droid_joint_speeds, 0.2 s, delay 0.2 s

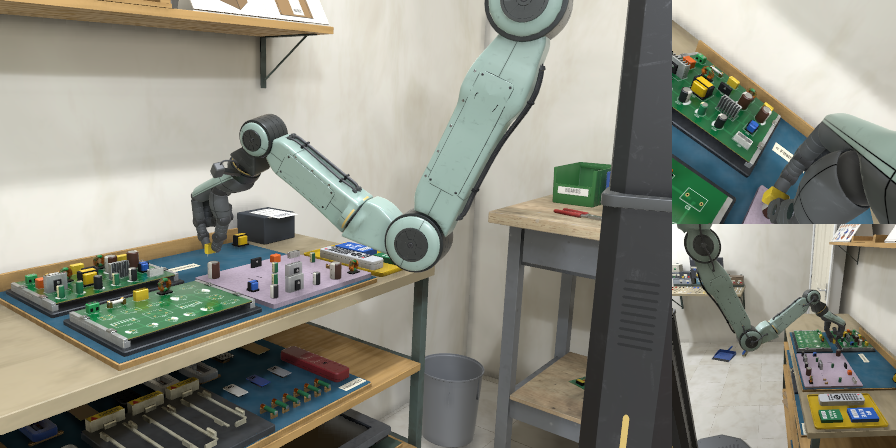R joints -6 17 108 -12 -86 15, 672 36 107, 6 -1 -100, 97 -22 7, 0, tips 19 43 148, 22 69 150, 8 53 80, -13 49 72. Torso joints 678. Base. Camera -158 1022 418, 47 -86 -21, -87 -49 1

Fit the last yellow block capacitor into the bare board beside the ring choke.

[-0.25, 0.02, -0.10, -0.15, 0.01, 0.22, 1.00, 0.000, 0.000, 0.000, 0.000, 0.000, 0.000, 0.000, 0.005, -0.005, 0.000, 0.004, -0.008, 0.000, 0.000, 0.000, 0.00]
